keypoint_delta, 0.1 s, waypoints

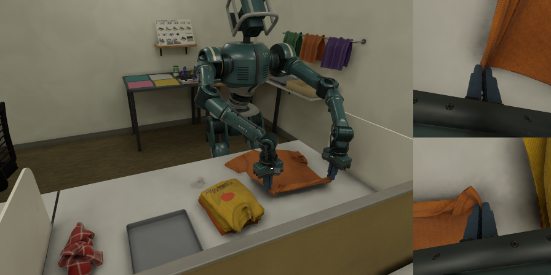R 248 651 815, 8 100 -2, -93 7 -35, 3. L 541 651 888, 0 100 0, -34 0 94, 4. Base. Camera 706, 0 46 89, 100 0 0

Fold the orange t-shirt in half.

R498500499507499503498500500 L500500501502500494499500502 B511500500
